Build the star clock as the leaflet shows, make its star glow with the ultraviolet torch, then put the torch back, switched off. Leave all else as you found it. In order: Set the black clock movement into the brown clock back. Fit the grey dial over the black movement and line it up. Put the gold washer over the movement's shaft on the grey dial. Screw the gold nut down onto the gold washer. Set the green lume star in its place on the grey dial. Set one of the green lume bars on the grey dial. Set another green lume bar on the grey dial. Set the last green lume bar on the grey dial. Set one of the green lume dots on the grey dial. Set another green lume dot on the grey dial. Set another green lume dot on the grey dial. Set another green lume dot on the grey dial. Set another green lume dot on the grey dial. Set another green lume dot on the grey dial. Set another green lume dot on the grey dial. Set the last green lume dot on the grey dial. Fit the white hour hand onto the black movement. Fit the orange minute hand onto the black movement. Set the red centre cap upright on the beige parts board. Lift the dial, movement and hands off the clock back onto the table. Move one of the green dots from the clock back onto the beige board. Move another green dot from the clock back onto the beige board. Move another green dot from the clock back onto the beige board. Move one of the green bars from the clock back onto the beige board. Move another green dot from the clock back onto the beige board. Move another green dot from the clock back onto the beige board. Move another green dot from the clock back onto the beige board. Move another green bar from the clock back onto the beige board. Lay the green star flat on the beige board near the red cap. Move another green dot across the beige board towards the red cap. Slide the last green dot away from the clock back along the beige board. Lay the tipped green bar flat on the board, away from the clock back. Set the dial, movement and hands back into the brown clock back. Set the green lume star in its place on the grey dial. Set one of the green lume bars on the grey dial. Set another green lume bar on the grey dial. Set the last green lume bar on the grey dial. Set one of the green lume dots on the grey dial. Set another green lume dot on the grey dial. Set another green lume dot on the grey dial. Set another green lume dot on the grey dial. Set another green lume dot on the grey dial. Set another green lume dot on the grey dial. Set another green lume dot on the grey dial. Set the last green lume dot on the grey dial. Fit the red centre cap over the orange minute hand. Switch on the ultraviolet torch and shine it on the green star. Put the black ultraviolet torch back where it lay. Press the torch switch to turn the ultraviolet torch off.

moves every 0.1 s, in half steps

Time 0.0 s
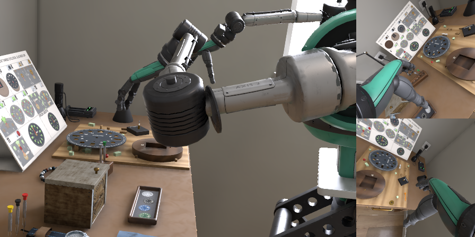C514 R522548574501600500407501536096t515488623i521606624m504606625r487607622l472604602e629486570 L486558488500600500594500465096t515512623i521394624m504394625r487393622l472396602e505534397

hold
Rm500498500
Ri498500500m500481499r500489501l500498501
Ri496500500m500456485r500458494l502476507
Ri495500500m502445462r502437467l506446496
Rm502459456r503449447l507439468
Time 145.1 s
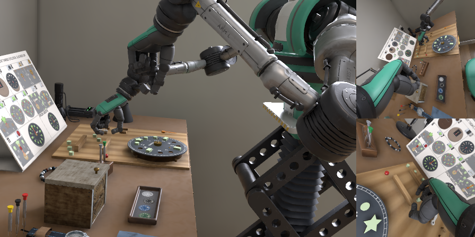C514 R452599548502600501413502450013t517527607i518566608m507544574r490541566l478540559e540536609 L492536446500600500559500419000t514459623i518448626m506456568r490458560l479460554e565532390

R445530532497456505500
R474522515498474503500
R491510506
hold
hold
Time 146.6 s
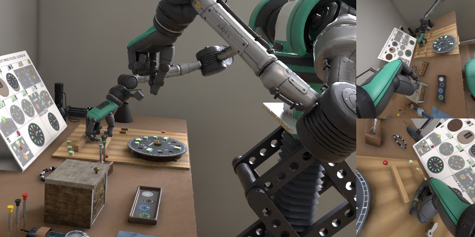C514 R447605550500600500422500437003t518533606i519558608m507544572r490540564l479539558e536536605 L492536446500600500559500419000t514459623i518448626m506456568r490458560l479460554e565532390

R516464489t500506497i501492496m500500497r500500497l501501497
R534444476500498500500t500503499i501494498m500500497r500500497l501500497
R560442457m500500497
R581454442500496500500t500504498i502493497m500500497r500500497l500500498
R593470433t500505497i502492496m500500497l500500498
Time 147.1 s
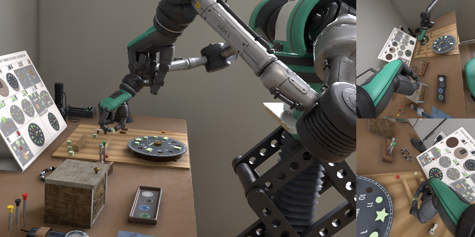C514 R461593541499600500423499436002t518533606i519557609m507544567r490540560l479540554e540533612 L492536446500600500559500419000t514459623i518448626m506456568r490458560l479460554e565532390

R597484431t500506496i501491495m500500497r500501497l500500498
R597502431501496498500t500507496m500500497l500501498
R589518435t500508496i501490494m500500497r500501498
R564530453m500501498r500501498
R536534473498498499500l500501499
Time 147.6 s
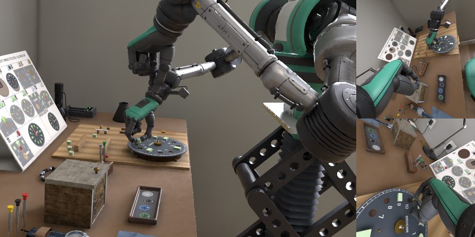C514 R482596526499600500424500435003t518533607i518557609m507545563r490542557l479541552e545537613 L492536446500600500559500419000t514459623i518448626m506456568r490458560l479460554e565532390

R515524491r499501499
R504510498t500505497i502492496r499501499l500501499
Rt500503498i501495497
Rr500501500
Rl500500501
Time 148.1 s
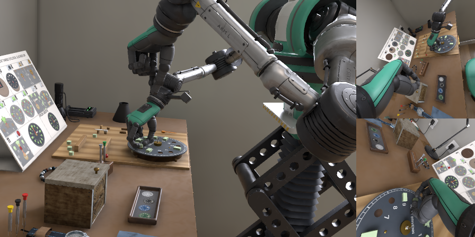C514 R483598525500600500425500434003t518533607i518558609m507545563r490543556l478542551e546539612 L492536446500600500559500419000t514459623i518448626m506456568r490458560l479460554e565532390

R500502500501500498500
R498504499504500498500
hold
R498502499501500498500
R500504500
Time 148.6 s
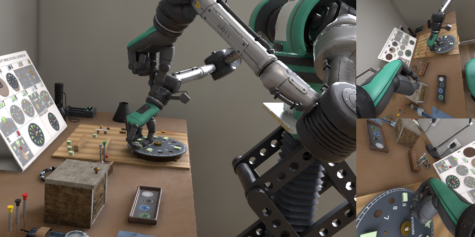C514 R482599525501600501425502434003t518533607i518558609m507545563r490543556l478542552e545539611 L492536446500600500559500419000t514459623i518448626m506456568r490458560l479460554e565532390

R500504500
R502506501
R500506500
hold
Ri501493497l501500500
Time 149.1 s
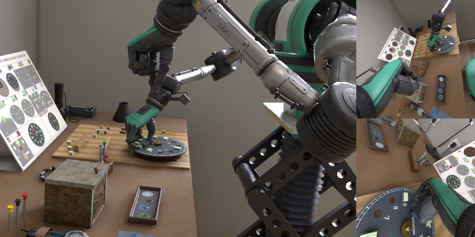C514 R482600525501600501425502434003t518533607i518558608m507545563r490543556l478542552e545539611 L492536446500600500559500419000t514459623i518448626m506456568r490458560l479460554e565532390

Rt500505497i502492496
Rt500506497
Rt500505497i501493496
R502502501t500502499i500498499
Rt500499500i499501500
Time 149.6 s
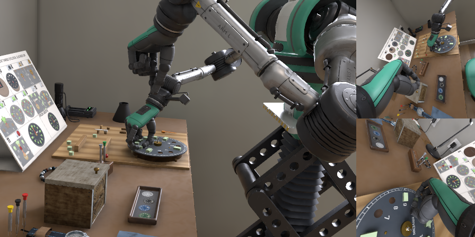C514 R482599525501600501425502434003t518533607i518558608m507545563r490543556l478542551e545539611 L492536446500600500559500419000t514459623i518448626m506456568r490458560l479460554e565532390

Rt500498500i500501500
R500500500t500497501i500502500
R500496500t500497500i500503500
R500492500t500494501i499509500m500499502r500499501l500499501
R500486500t500496500m500499505r500498504l500498504
